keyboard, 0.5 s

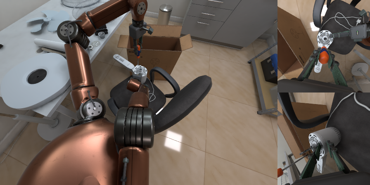R 10 689 480, 16 68 72, -15 74 -66, 28. L -5 487 571, 0 100 0, -67 0 -74, 27. Camera 1267, 0 90 43, 100 0 0

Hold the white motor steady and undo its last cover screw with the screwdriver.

R> x2 L> a4 f15 e27 x27
